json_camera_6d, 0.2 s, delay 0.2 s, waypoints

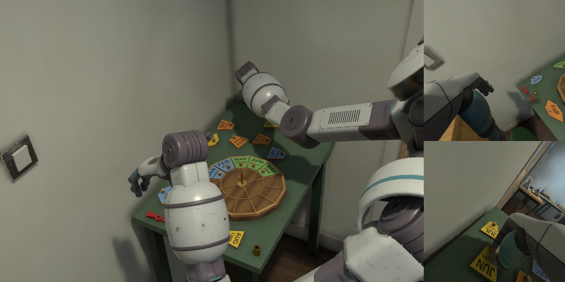R 274 -86 1978, 8 78 62, 94 16 -31, 0, tips 21 43 153, 24 71 154, 9 54 89. L -133 149 1270, 8 78 62, 86 26 -43, 119, tips 21 14 152, 30 -130 154, 6 -130 154. Base. Camera 1205, -8 -78 -62
{"right": {"position": [0.274, -0.086, 1.978], "rotation": [0.340, -0.605, 0.720, 0.937, 0.157, -0.311], "gripper": 0.000, "thumb": [0.021, 0.043, 0.153], "index": [0.024, 0.071, 0.154], "middle": [0.009, 0.054, 0.089]}, "left": {"position": [-0.133, 0.149, 1.270], "rotation": [0.499, -0.566, 0.656, 0.863, 0.257, -0.435], "gripper": 0.119, "thumb": [0.021, 0.014, 0.152], "index": [0.030, -0.130, 0.154], "middle": [0.006, -0.130, 0.154]}, "base": [0.000, 0.000, 0.000]}

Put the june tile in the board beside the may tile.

{"right": {"position": [0.271, -0.105, 1.938], "rotation": [0.107, -0.627, 0.772, 0.992, 0.011, -0.129], "gripper": 0.000, "thumb": [0.023, 0.057, 0.149], "index": [0.026, 0.058, 0.151], "middle": [0.009, 0.054, 0.082]}, "left": {"position": [-0.133, 0.150, 1.270], "rotation": [0.499, -0.566, 0.656, 0.863, 0.258, -0.435], "gripper": 0.119, "thumb": [0.021, 0.014, 0.152], "index": [0.030, -0.130, 0.154], "middle": [0.006, -0.130, 0.154]}, "base": [0.000, 0.000, 0.000]}
